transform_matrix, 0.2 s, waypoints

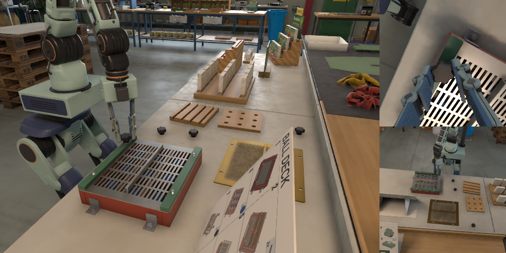R 342 -144 95, 1 0 -100, 73 69 0, 31. Base. Camera 767 -767 500, -28 84 -46, 95 32 0
matrix: -0.687 0.726 0.008 0.342 0.726 0.688 -0.004 -0.144 -0.009 0.003 -1.000 0.095; gripper: 0.031
base: 0.000 0.000 0.000

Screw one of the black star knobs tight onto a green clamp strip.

matrix: -0.514 0.858 0.009 0.342 0.858 0.514 0.002 -0.143 -0.003 0.009 -1.000 0.091; gripper: 0.000
